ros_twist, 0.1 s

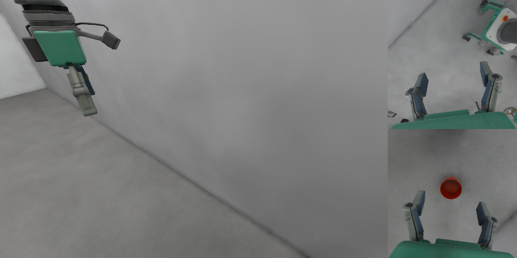R 195 -399 126, 0 0 -100, 94 -34 0, 100. L 388 290 908, 0 0 -100, -76 -64 0, 100. Base. Camera 128 13 1048, 80 12 -58, 15 -99 0

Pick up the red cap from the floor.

right_twist: {linear: {x: -0.008, y: -0.011, z: -0.060}, angular: {x: 0.00, y: 0.00, z: 0.00}}
right_gripper: {position: 0.100}
left_twist: {linear: {x: 0.000, y: 0.000, z: 0.000}, angular: {x: 0.00, y: 0.00, z: 0.00}}
left_gripper: {position: 0.100}
cmd_vel: {linear: {x: 0.000, y: 0.000}, angular: {z: 0.00}}
